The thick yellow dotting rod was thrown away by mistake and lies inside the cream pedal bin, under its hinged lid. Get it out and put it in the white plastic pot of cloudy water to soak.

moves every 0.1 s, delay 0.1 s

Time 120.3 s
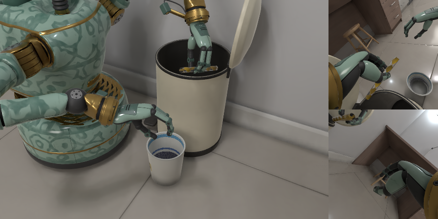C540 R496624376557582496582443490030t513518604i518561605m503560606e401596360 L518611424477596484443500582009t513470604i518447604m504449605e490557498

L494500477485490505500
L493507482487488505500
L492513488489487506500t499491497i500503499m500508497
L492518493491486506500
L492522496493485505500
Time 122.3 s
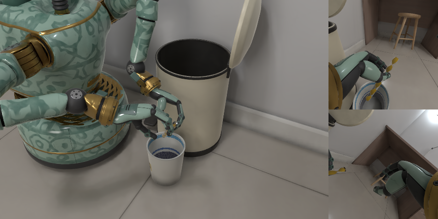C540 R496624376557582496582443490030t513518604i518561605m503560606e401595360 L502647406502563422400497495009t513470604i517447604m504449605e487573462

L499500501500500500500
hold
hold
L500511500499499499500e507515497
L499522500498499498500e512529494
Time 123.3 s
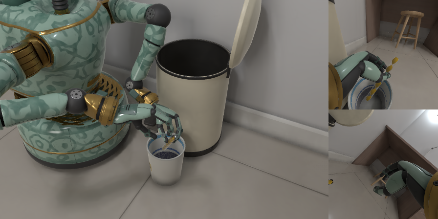C540 R496624376557582496582443490030t513518604i518561605m503560606e401596360 L502662406507561421400500492009t513470604i517447604m504449605e494592460

L497529502499499498500e500537501
L499524502499499499500e498526500
R500500501 L500500500500500500500
hold
hold
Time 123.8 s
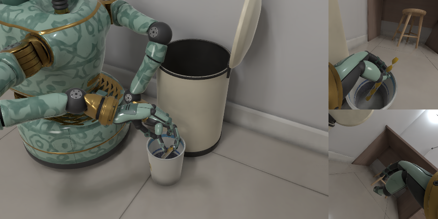C540 R496624376557582496582443490030t513518604i518561605m503560606e401596360 L501671407510559420401502490009t513470604i517447604m504449605e495604460

hold
Lt498491497m500509496
hold
L499502501501500501500
L498505501503500503500
L497508501505500504500
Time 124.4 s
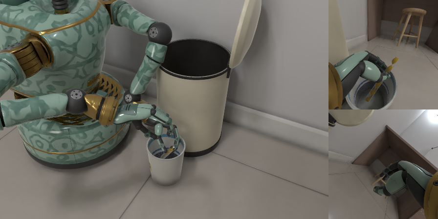C540 R496625376557582496582443490030t513518604i518561605m503560606e401596360 L501672407509560421401502490009t513470604i517447604m503450605e495604460

L497508501506500504500
L497508501506500504500
L498507501505500503500
L498505500503501502500
hold
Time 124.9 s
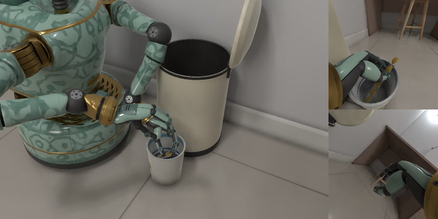C540 R496625376557582496582443490030t513518604i518561605m503560606e401596360 L499677408505568427401496490009t513470604i517447604m503450605e494603459

hold
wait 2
L501500501
hold
L501500501
hold
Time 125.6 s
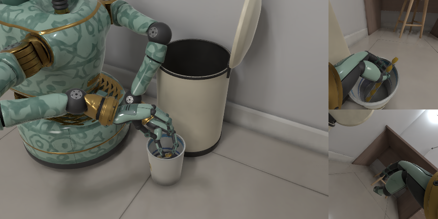C540 R496625376557582496582443490030t513518604i518561605m503560606e401596360 L499677408504569428401495490009t513470604i517447604m503450605e494603459

L500500500
hold
Lt498494498i500501500m501506497
Lt499499500m500501500
Lt500501500i500499500m500499500
Lt500502500i500497500m500498500
Lt500503499i500496500m500497499
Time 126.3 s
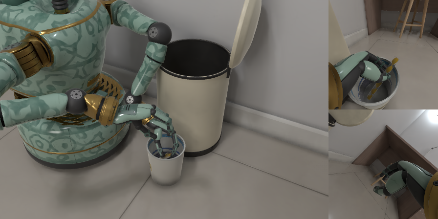C540 R496625376557582496582443490030t513518604i518561605m503560606e401596360 L499677408504569428401495490012t513472605i517446604m503448606e494603459

Lt500507500i500494501m500494500
Lt500507500m500494500
Li500498500
Lt500503500i500502500
Li500502500
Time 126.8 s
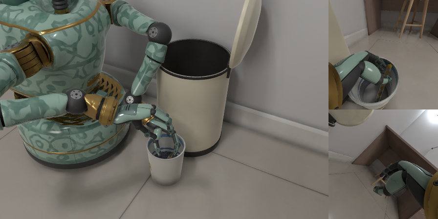C540 R496625376557582496582443490030t513518604i518561605m503560606e401596360 L499677408504569428401495490025t513479604i517440605m503442605e494603459

L500496501
L499485502500499500500
L498474504
L497467505
L497467505
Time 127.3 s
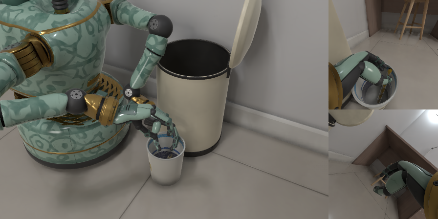C540 R496625376557582496582443490030t513518604i518561605m503560606e401596360 L499669409504569428401495490025t513480604i517442605m503441605e495598460

L497473503
L498481502
L499491501
L500498501
hold
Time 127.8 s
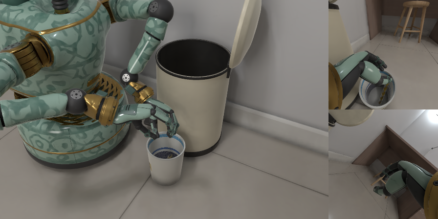C540 R496625376557582496582443490030t513518604i518561605m503560606e401596360 L498659410504569428401495490025t513480604i517442605m503441605e496587463

hold
Rt500494500i500506500m500506499 L502489497500505500500t500502500i500497500m500498500
Rt500486500i500514500m500515499 L503476494499510501500
Rt500478500i500521500m500522500 L503466492498514502500
Rt500477499i500520500m500523500 L503460490498517502500
L504456490499518502500
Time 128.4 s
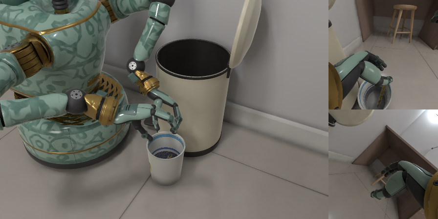C540 R496625376557582496582443490065t513501605i518579606m503578606e401596360 L499648407491568427400493506029t513481604i517439605m503440605e497579469

Ri500507499 L505455490499519502500
L506455491499519502500
L507457496501518501500
L514463512506515500500
L521471528511511498500
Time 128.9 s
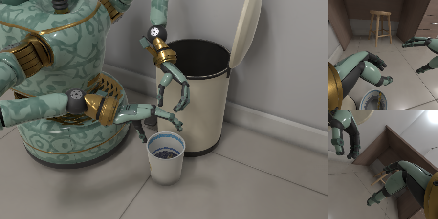C540 R496625376557582496582443490081t513490603i518589604m503589605e401596360 L502624404466569436408490539030t513482604i517439605m503440605e493562484

L524477537515507497500
L525481542517505496500
L526484544517504495500
L526486544518503495500
L526487545518503495500
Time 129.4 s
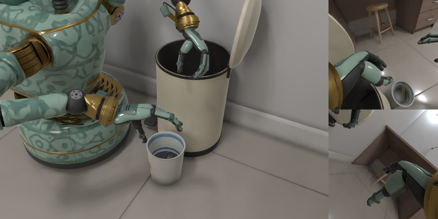C540 R496625376557582496582443490081t513490603i518589604m503589605e401596360 L515613426465586462412484546030t513482604i517439605m503440605e476549489

R500500502499500500500 L526488545518503495500
R503501514496498501500 L524492546519503496500
R506503527492497502500 L522495547519503496500
R509504540488495503500 L520497545518503495500
R511505548485494504500 L517498541516503496500
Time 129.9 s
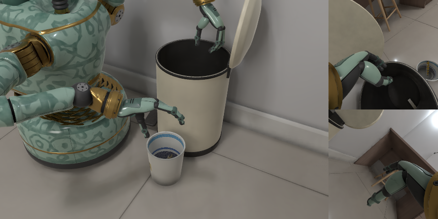C540 R498626384555583491583444497081t513490603i518589604m503589605e406595359 L529607452471596494413477544030t513482604i517439605m503440605e474548489

R510504552485493504500 L513500532513502497500
R509502553485492505500e554487517 L509500522509501498500
R506497553486490505500e550484524 L504500512505500499500
R502492553488488506500e542479528 L501501504502500499500
R499488553489487507500e534475531
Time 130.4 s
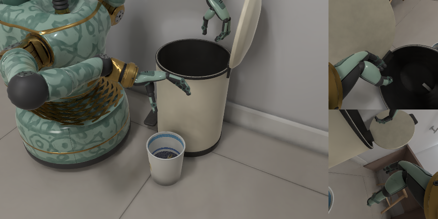C540 R502626412551583476586455525081t513490603i518589604m503589605e433587367 L534606465475596511413473542030t513482604i517439605m503440605e475548490

R497487552489487507500e528474534
R496486552490486507500e523475536
R496485551491486507500e518477536
R496487549492486507500e514481535 L499500500
R495490546493486507500e511486533
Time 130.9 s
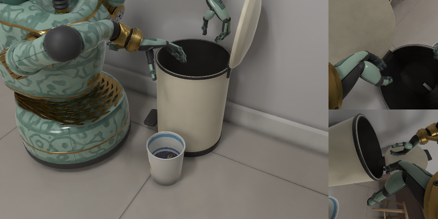C540 R501619440546584471581474553081t513490603i518589604m503589605e448573386 L534607465476596511413473542030t513482604i517439605m503440605e475548489

R494495540495487507500e509493526
R493500534497487506500e508499519
R493503531498486506500e508502516
R493503531498486506500e508503516
R492504530498487506500
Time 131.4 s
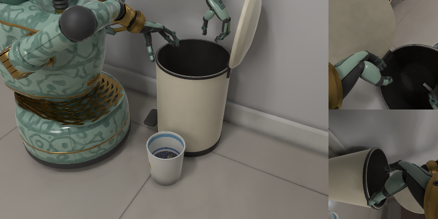C540 R497618460542587474567489573081t513490603i518589604m503589605e453569400 L534607465476596511413473542030t513482604i517439605m503440605e475548489

R492505530498487506500
R493505529499487505500
R493505528499488505500
R494504522499490505500
R495503516500493503500
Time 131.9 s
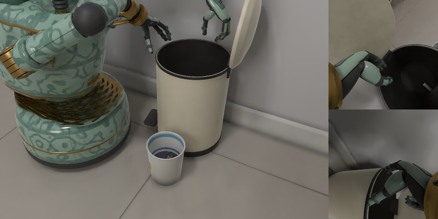C540 R493620477537591480549499587081t513490603i518589604m503589605e457571410 L534607465476596511413473542030t513482604i517439605m503440605e475548489

R497501508500496501500
R499500503
R500500500
hold
hold
hold
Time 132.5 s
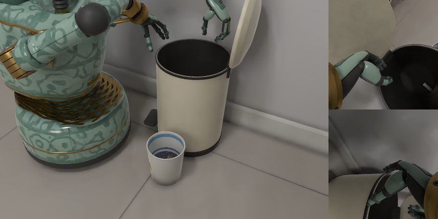C540 R493621480536591482544500590081t513490603i518589604m503589605e458572413 L534607465476596511413473542030t513482604i517439605m503440605e475548489

R499500499
L498499499
hold
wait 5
R499514500
R499527500
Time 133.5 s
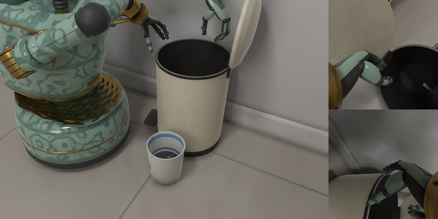C540 R493621480536591482544500590081t513490603i518589604m503589605e458572413 L534607465476596511413473542030t513482604i517439605m503440605e475548489

R500532499
R501530499
R504524497
R507518495e505513497
R512513492499499498500e504512495
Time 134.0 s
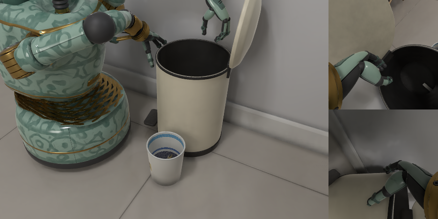C540 R494636479537591482544500590081t513490603i518589604m503589605e461578414 L534607465476596511413473542030t513482604i517439605m503440605e475548489

R518509487498499495500e502508493
R523506482496500493500e501505491
R527506479495500492500m497494502 L500501500
R528507477496500492500t494501500m494491503 L500501499
R527507477496499492500t493503501m494489504
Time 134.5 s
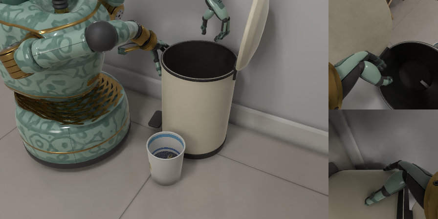C540 R502640473545587480541500591081t517487603i518589604m508596603e462582411 L534606465476596511413473542030t513482604i517439605m503440605e475548489

R528507477496499492500m493487504
R527506478496499492500t492506502m495486504 L500500501
R527506477496499491500t493508502m495485503
R527506477496499491500t493509502m496485503e501512490
R527506476496499491500t494510503m496485502e501514489
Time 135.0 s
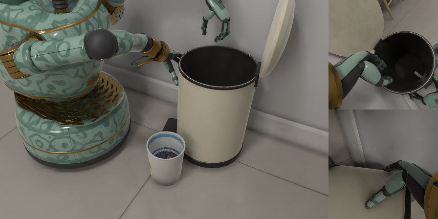C540 R515643464558579478536499593081t514484601i518589604m504595605e462585406 L534607465476596511413473542030t513482604i517439605m503440605e475548489

R526506476496499491500t495511503m496484502e500508492
R526506476496498491500t496511503m497484502e500505495
R527506476497498492500t496511503m498484502e501510495
R526505476497499492500t497511503e501513494 L499500499
R525504477497499492500t497511503e500514493
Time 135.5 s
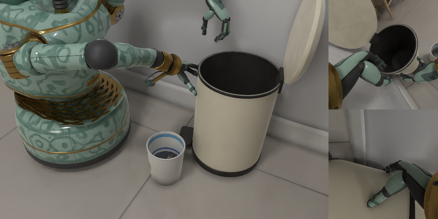C540 R528645453570567477531500595081t511487602i518589604m502590605e462589402 L534607465476596511413473542030t513482604i517439605m503440605e475548489

R524504477498498492500t498511503m499487501e501514495
R523505477498498492500e500516494
R522505479498499493500t500510502e500517496
R519504481498499494500e501516498
R513502487499500496500t501508502m500489501e501510500
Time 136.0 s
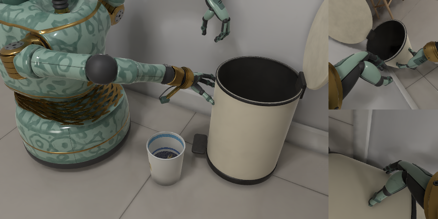C540 R539647443580556479526500597081t510491603i518589604m502588605e462596399 L534607465476596511413473542030t513482604i517439605m503440605e475548489

Rt501507502m500490502
Rt501505502
Rt501503501m500492501
Rt501501500m500494501 L499499500
Rt501500500m500495501
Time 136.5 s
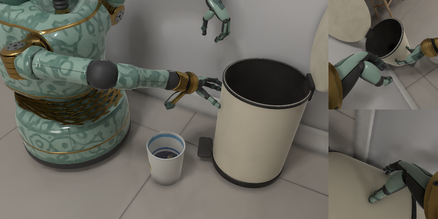C540 R542648441582554479525500597079t512495605i518589604m502585606e462599398 L534607465476596511413473542030t513482604i517439605m503440605e475548489

Rt501498499m501496500
Rt500497499m501497500
Rt500496499m501498500
Rt500496499m500499500
Rt500497499m500501500
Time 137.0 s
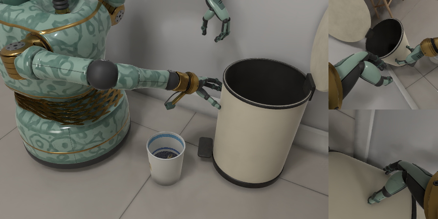C540 R542648441582554479525500597081t513492604i518589604m504585606e462599398 L534607465476596511413473542030t513482604i517439605m503440605e475548489

hold
Rm499502500
hold
Rm499502500
hold
Rm499502499
hold
Rm500501499
R499500500
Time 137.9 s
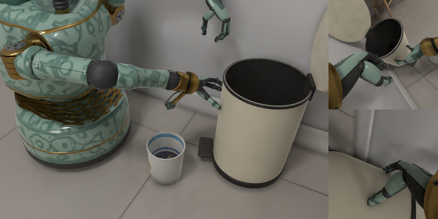C540 R542648440582554478526500597081t513490603i518589604m503590605e462598398 L534607465476596511413473542030t513482604i517439605m503440605e475548489

Rm501500500
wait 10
R492493502504503501500t500512501i500490501m500492500
R484487505508506502500t500517501i500485501m500487500
R482483505510508502500t500515501i500486500m500487500
R484482504512509503500t500513500i500489500m500487500
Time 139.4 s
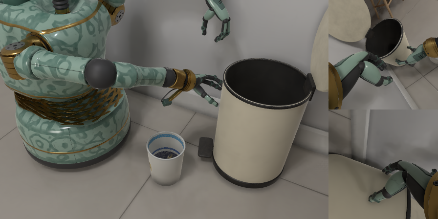C540 R539645441580556478530495595069t513500604i518579605m504582605e461596396 L534607465476596511413473542030t513482604i517439605m503440605e475548489

R489482502514510503500t500512500i500488500m500488500
R495482499515510503500t500506500i500494500m500488500
R498482497515510503500t500504500i500495500m500495500e496503491
R498482497515510503500t500499500i500499500e497502493
R498482497515511503500t501509499i500493499m500499500e497501494
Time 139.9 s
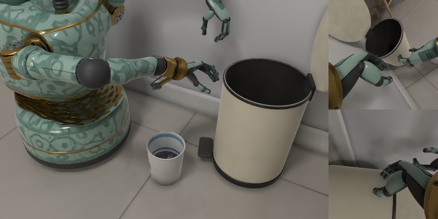C540 R534636442572566479548474584039t513514604i518565605m504565605e459594391 L534607465476596511413473542030t513482604i517439605m503440605e475548489

R498482497515511503500t500502500i500498500m500498500e497499495
R498482497515510503500t500509498i500494499m500496499
R499482498515510502500t500498500i500502500m500499500
R499483497514511502500
R500484497514511503500t500496501i500503501
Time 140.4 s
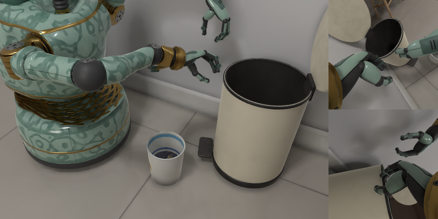C540 R533626441564575486565456562028t513520603i518560605m504562605e457592388 L534607465476596511413473542030t513482604i517439605m503440605e475548489

R503487497514510503500
R507491496513509502500
R510494496513509501500
R511495496513509501500
R512496496512509501500
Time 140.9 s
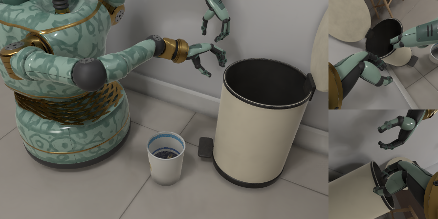C540 R535621439558581495577447536034t513516604i518563606m504563605e458593389 L534607465476596511413473542030t513482604i517439605m503440605e475548489

R512497496512509501500
R510502496510508501500
R508508497508506501500e504514506
R506516498505503500500e503518504
R505522498e501519503
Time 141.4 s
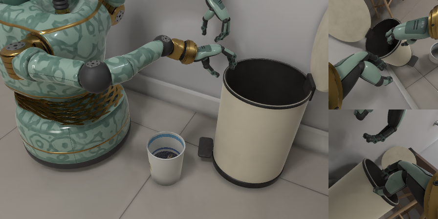C540 R541621437556583503582444513034t513516604i518563606m504563605e460597392 L534607465476596511413473542030t513482604i517439605m503440605e475548489

R503523499
R502520500
R501512500
hold
hold
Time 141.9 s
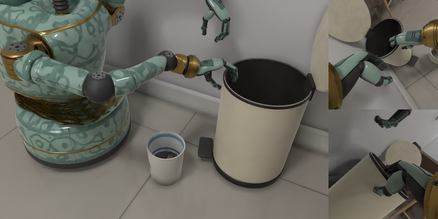C540 R544632437556583504582444511034t513516604i518563606m504563605e460605393 L534607465476596511413473542030t513482604i517439605m503440605e474548489

hold
Rt500505500i500494500m500496500
hold
Rt500505500i500494500m500496500
Rt500504500i500494500m500496500
Rt500499500i500494500m500496500
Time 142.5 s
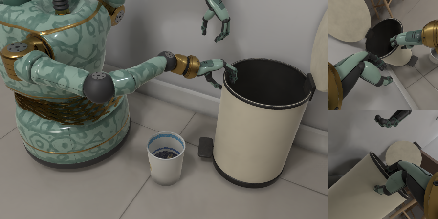C540 R543632437556583504582444511025t513520605i518556606m504559605e460605393 L534607465476596511413473542030t513482604i517439605m503440605e474548489

Ri500494500m500496500
Ri500494500m500496501
Ri500493500m500496501
Ri500499499m500495500
Rm500494499
Rm500494500
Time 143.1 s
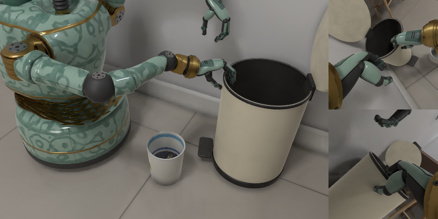C540 R544631437556583504582444511020t513519605i518550607m504552606e460604393 L534607465476596511413473542030t513482604i517439605m503440605e474548489

Rm500495500
Rm500495500
Rt500508499i500497499m500498499
Rt501518495i499490496m500496497
Rt501520494i499489496m500496497
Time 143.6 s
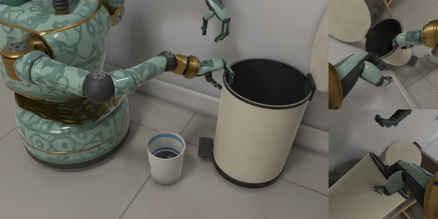C540 R544632437556583504582444511014t513520605i518549605m504544605e460605393 L534607465476596511413473542030t513482604i517439605m503440605e474548489

R499496497t501520494i499489496
R498491491t501522492i500488495m500497498
R496490484500499498500t500525490i500487494m500497498
R494492478500497497500t499528487i499486493m500495497
R494493475500496496500t499531484i498485492m500494496
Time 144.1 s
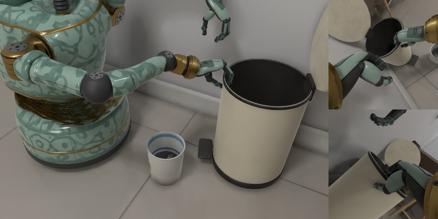C540 R543631434555583504582445512004t517525604i518544603m504540602e459603390 L534607465476596511413473542030t513482604i517439605m503440605e474548489

R495493474501497496500t499534482i497483491m501492495
R495491473501497496500i497484491
R496490473500497496500e488499484
R498491473500497496500t502533482i499483490m502493495e488500486
R499491472500497497500e491497489
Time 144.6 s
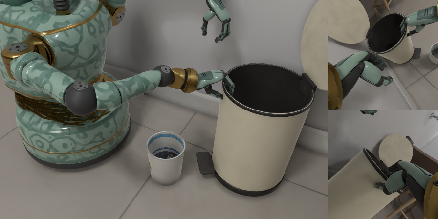C540 R541630419558581508580442515003t515526603i517543603m502542604e452602380 L534607465475596511413473542030t513482604i517439605m503440605e474548490

R501492472500497497500
R503493473501497497500
R504494473501497497500
R505494474501498497500
R506495475501498497500
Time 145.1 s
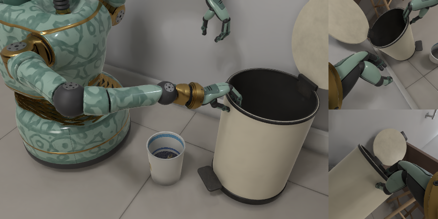C540 R543629405559580512577440520003t513527603i516543603m501544605e448599376 L534607465476596511413473542030t513482604i517439605m503440605e474548490

R507495476501498497500
R506496478501498497500
R505498483i500484491m503487492
R503498489500500497500
hold
